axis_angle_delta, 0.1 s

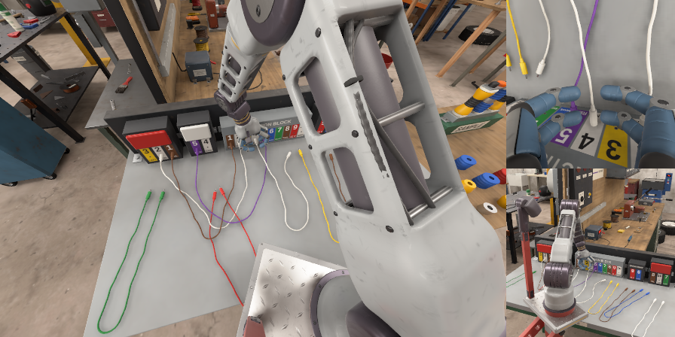R 717 330 61, 14 -32 -94, -41 84 -35, 23, tips 18 -19 131, 18 20 130, -18 20 131, -18 -20 131. Base. Head 16 55. Camera 243 210 594, 55 16 -82, 28 -96 0

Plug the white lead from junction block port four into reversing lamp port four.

position: -0.8 -1.1 1.8; rotation: 0.53 -0.02 -0.85 3.0; gripper: 2.3; thumb: 0.0 0.0 0.0; index: 0.0 0.0 0.0; middle: 0.0 0.0 0.0; ring: 0.0 0.0 0.0
base: 0.0 0.0 0.0
